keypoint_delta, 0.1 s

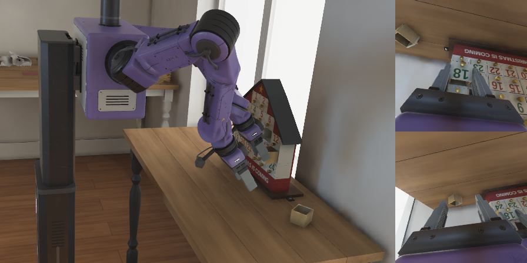R 196 590 1295, 53 82 20, -35 -1 94, 66. L 265 576 1487, 54 82 20, -35 0 94, 49. Base. Camera 1505, 3 33 94, 100 -9 0

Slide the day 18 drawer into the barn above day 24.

R500500500 L507499502503500491496500509 B500500500
